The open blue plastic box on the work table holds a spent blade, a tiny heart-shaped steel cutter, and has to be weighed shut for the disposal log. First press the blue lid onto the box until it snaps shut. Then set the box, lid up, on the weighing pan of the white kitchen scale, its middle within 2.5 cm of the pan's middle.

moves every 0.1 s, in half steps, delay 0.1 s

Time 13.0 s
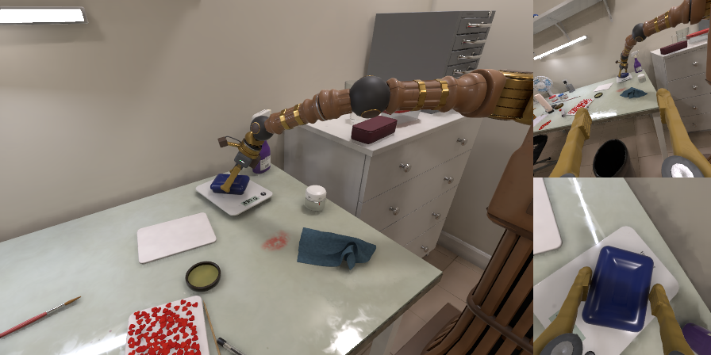C530 R468617447448585508516500599088e563540416 L610570292436507576577506564100e708521242

R510496503
hold
hold
hold
hold
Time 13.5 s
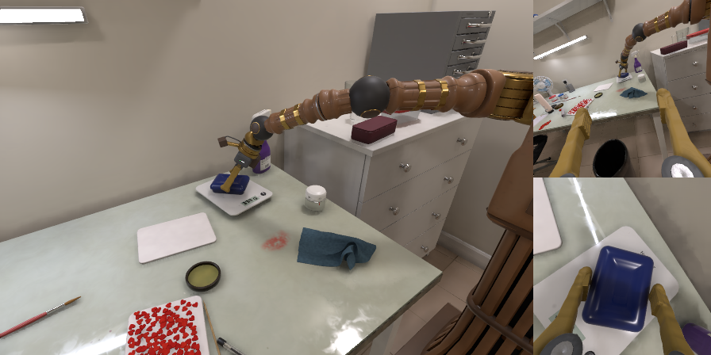C530 R468617447448585508516500599088e563540417 L609571292436507576577506564100e708521242

hold
hold
hold
R510496503500500500514
hold
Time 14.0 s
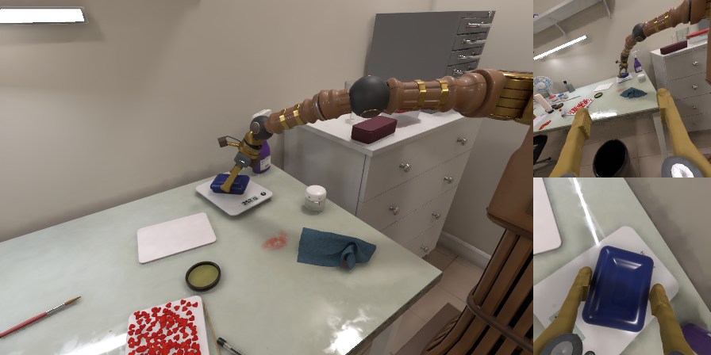C530 R468617447448585508516500599088e563540417 L609571292436507576577506564100e708521242

hold
hold
R510492500
R513484501
R517472500
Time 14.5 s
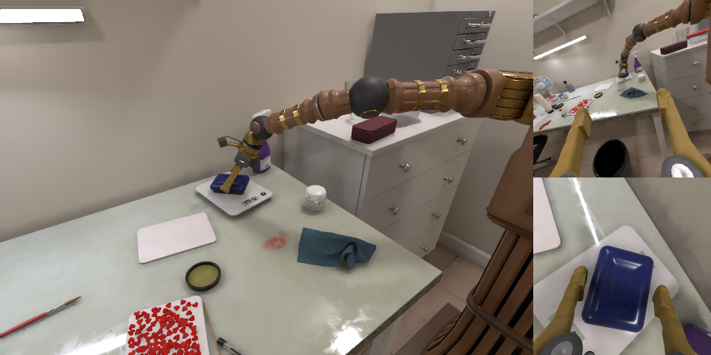C530 R468617447449585508516500599100e563541417 L609571292436507576577506564100e708521242

R520450500
R524430500
R527412500
R530402500
R530402500
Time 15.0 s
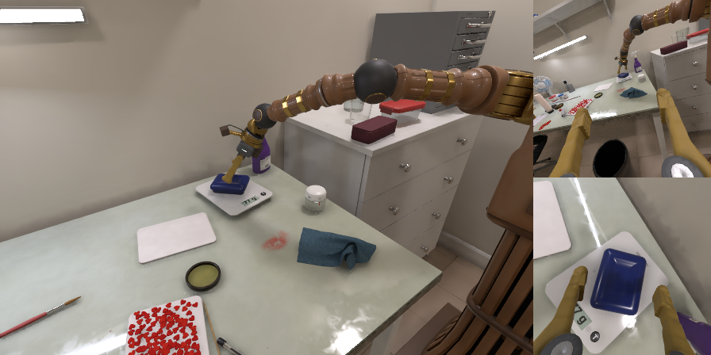C530 R470606447448585508516500599100e564531413 L609570292436507576577506564100e708521242

R527412500
R522432499
R516452501
R511472502
hold
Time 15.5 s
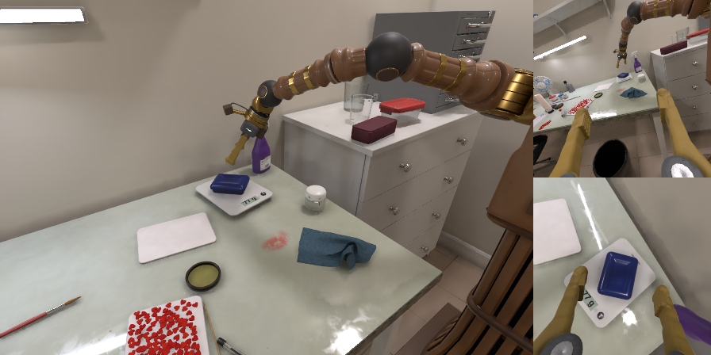C530 R474592446448585508516500599100e567518409 L609571292436507576577506564100e708521242

hold
hold
hold
hold
hold
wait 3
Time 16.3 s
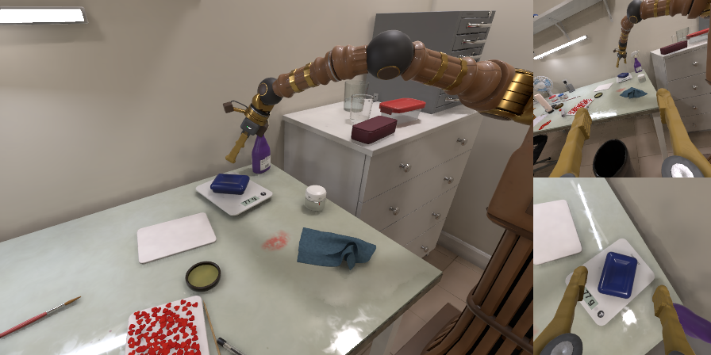C530 R474591446448585508516500599100e568517409 L609571292436507576577506564100e708521242

hold
hold
hold
hold
hold
hold
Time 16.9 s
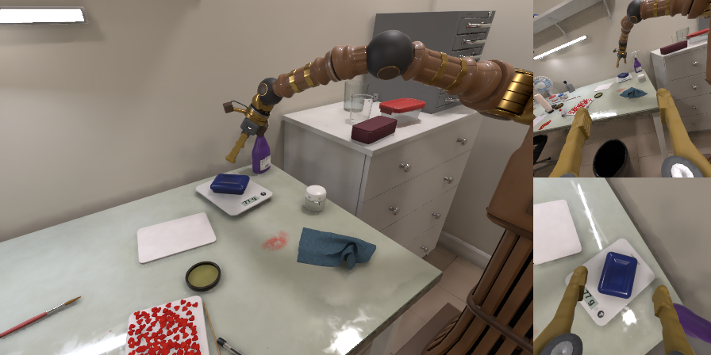C530 R474591446448585508516500599100e568517409 L609571292436507576577506564100e708521242

hold
hold
hold
hold
hold
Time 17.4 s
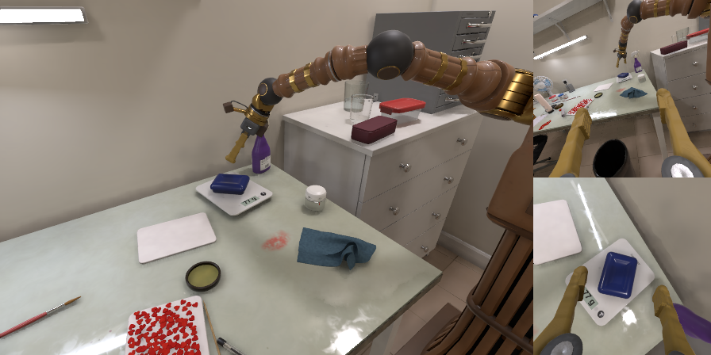C530 R474591446448585508516500599100e568517409 L609571292436507576577506564100e708521242

done
